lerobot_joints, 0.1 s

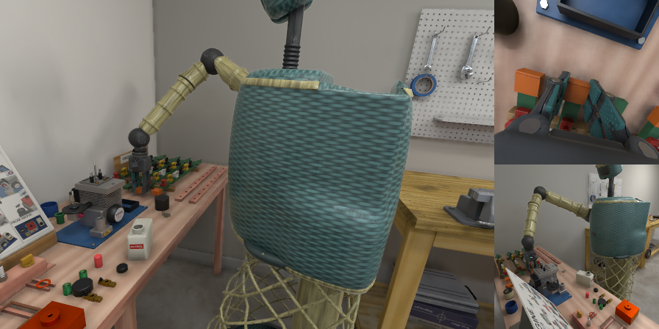R joints 119 20 34 106 -66 -42 -41, 705 -90 40, 0 2 -100, 98 21 0, 35. Torso joints 652. Base. Camera -149 749 529, 36 -89 -29, -92 -40 7
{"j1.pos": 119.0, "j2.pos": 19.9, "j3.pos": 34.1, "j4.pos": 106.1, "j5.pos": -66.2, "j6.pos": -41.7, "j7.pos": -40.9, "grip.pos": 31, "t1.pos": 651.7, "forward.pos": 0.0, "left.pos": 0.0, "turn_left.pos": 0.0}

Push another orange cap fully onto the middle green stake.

{"j1.pos": 119.7, "j2.pos": 20.0, "j3.pos": 32.8, "j4.pos": 106.2, "j5.pos": -67.0, "j6.pos": -42.3, "j7.pos": -40.5, "grip.pos": 18, "t1.pos": 652.0, "forward.pos": 0.0, "left.pos": 0.0, "turn_left.pos": 0.0}
